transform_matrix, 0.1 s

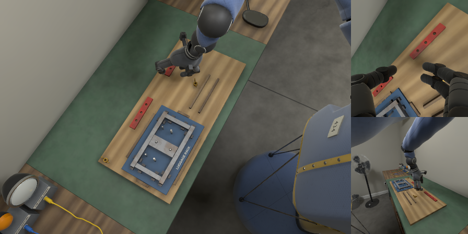R 697 -178 96, 43 -2 -90, -79 -49 -37, 58, tips 0 -42 169, 15 39 167, -15 38 166. Base. Camera 470 322 992, 16 -33 -93, -95 -32 -5
matrix: 0.436 -0.789 0.433 0.697 -0.870 -0.493 -0.021 -0.178 0.229 -0.367 -0.901 0.096; gripper: 0.058; thumb: 0.000 -0.042 0.169; index: 0.015 0.039 0.167; middle: -0.015 0.038 0.166
base: 0.000 0.000 0.000

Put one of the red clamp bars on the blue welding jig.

matrix: 0.229 -0.858 0.459 0.695 -0.962 -0.272 -0.030 -0.207 0.151 -0.435 -0.888 0.091; thumb: 0.000 -0.042 0.168; index: 0.015 0.038 0.166; middle: -0.015 0.039 0.166
